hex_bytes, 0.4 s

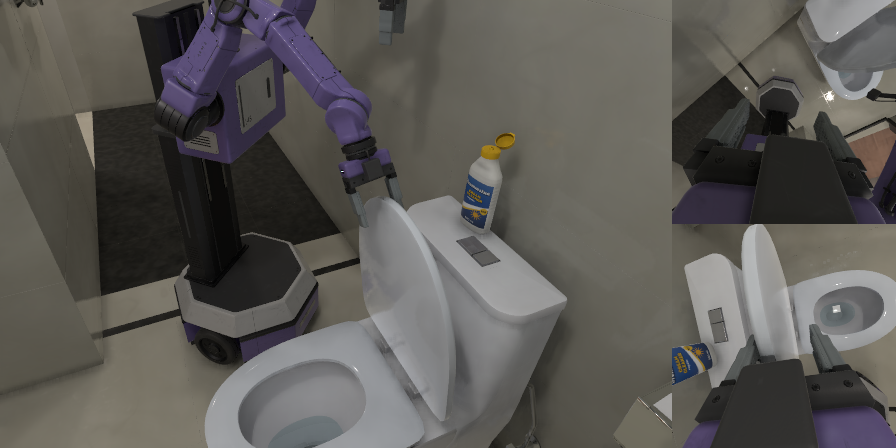R 94 553 771, 32 87 -37, -91 17 -38, 70. L 131 300 1137, 0 100 0, -37 0 -93, 94. Camera 1428, 0 60 80, 100 -1 0

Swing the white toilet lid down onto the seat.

69CC608EF7C28FD9AD000800800800800800800000
